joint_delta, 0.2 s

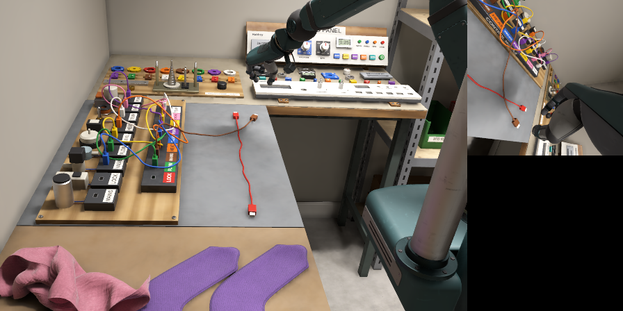R joints -31 33 91 10 -44, 649 334 168, 45 -22 -87, 43 90 0, 13, tips 15 27 124, 15 67 126, 6 43 74. Torso joints 626. Base. Camera -559 523 608, 87 -9 -49, -7 -100 6

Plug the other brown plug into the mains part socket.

R499498502499500501t500500500i500500500m500500499 B550500500
